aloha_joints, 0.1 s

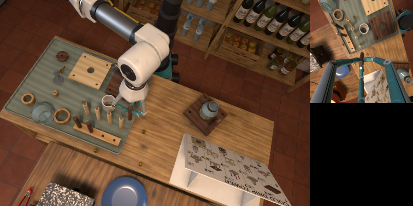R joints 86 36 -79 86 85 -98 -56, 662 -210 293, 0 -2 -100, -27 96 -2, 14, tips 0 -13 200, 12 7 199, -12 6 199. Torso joints 450. Base. Camera 952 -238 1037, -39 14 -91, 1 99 15
[1.501, 0.627, -1.386, 1.494, 1.479, -1.716, -0.986, 0.08, 0.000, -0.013, 0.200, 0.012, 0.007, 0.199, -0.012, 0.006, 0.199, 0.450, 0.000, 0.000, 0.000]

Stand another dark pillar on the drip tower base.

[1.469, 0.561, -1.403, 1.583, 1.465, -1.694, -0.824, 0.00, 0.000, -0.010, 0.199, 0.007, 0.004, 0.197, -0.006, 0.003, 0.197, 0.450, 0.000, 0.000, 0.000]
